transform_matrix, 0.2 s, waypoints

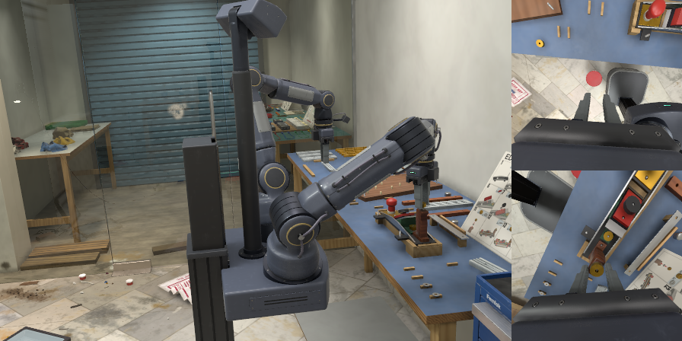R 499 13 1020, 1 0 -100, 80 60 1, 31. L 300 405 1090, 0 0 -100, -1 -100 0, 23. Base. Camera -147 -1337 1499, 10 97 -24, 99 -12 -6
right matrix: -0.601 0.799 0.009 0.499 0.799 0.601 0.000 0.013 -0.006 0.007 -1.000 1.020; gripper: 0.031
left matrix: 1.000 -0.012 0.003 0.300 -0.012 -1.000 -0.004 0.405 0.004 0.004 -1.000 1.090; gripper: 0.023
base: 0.000 0.000 0.000

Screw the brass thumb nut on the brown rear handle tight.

right matrix: -0.906 0.424 0.007 0.500 0.424 0.906 0.003 0.013 -0.005 0.006 -1.000 1.019; gripper: 0.021
left matrix: 1.000 -0.011 0.004 0.300 -0.011 -1.000 -0.005 0.405 0.004 0.005 -1.000 1.089
